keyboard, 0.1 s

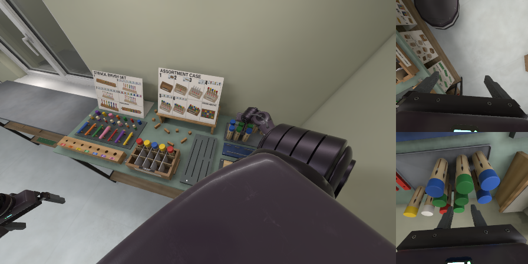R 293 677 573, 15 83 54, -96 0 26, 42. L -557 565 48, 0 100 0, -76 0 -65, 110. Base. Head -41 54. Camera 1632, 0 81 58, 100 0 0

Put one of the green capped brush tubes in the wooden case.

R> f9
